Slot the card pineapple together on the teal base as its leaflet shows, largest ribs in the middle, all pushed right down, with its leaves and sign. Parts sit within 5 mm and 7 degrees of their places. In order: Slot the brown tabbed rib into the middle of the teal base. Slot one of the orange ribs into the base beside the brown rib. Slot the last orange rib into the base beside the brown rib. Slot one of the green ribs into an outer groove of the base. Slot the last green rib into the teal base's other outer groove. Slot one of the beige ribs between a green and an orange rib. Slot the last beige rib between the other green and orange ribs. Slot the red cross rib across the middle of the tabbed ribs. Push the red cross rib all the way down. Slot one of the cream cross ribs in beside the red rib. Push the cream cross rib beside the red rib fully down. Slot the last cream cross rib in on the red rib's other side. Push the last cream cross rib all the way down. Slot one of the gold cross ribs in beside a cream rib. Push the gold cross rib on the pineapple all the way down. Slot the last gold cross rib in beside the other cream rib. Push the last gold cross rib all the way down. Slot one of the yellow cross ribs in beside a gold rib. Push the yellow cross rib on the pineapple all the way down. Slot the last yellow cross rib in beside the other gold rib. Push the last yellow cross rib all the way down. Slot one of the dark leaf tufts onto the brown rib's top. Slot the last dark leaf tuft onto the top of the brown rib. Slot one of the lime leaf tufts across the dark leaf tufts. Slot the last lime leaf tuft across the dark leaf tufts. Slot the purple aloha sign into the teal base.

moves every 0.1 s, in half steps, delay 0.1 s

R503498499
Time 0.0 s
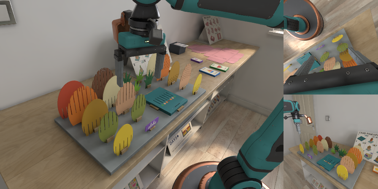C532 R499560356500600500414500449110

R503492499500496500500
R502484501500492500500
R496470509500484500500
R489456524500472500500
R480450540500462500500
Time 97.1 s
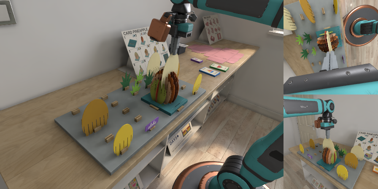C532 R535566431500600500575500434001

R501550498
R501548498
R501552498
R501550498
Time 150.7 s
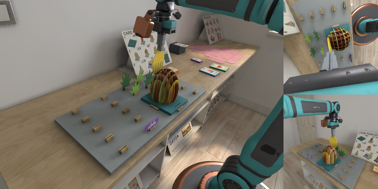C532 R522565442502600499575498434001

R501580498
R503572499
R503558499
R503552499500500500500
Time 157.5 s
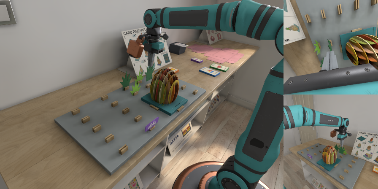C532 R514591465500600500575500434001

R536374441
R543382429
R549390418
R555400410
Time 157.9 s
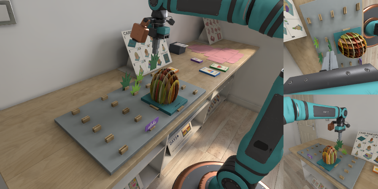C532 R519572457500600500575500434001

R559410405500500500500
R561428399
R560452401
R548488420
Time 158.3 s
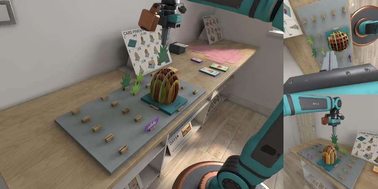C532 R527557443500600500575500434001

R534518447
R518530470
R510526487
R505514493
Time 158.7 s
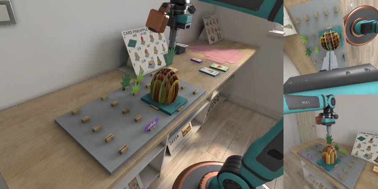C532 R533558433500600500575500434001

hold
hold
hold
hold
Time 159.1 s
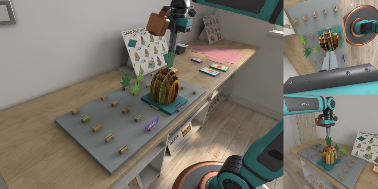C532 R534560432500600500575500434001

R501502498500498500500
R501504498
R501508498
R501508498
R503512499
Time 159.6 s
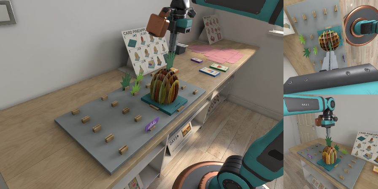C532 R533561432500600500575500434001

R503516499
R503522499
R501526498
R501526498
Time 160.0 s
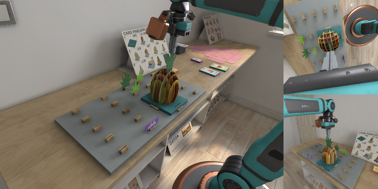C532 R534564432500600500575500434001

R501524498
R503520499
R503518499
R501514498
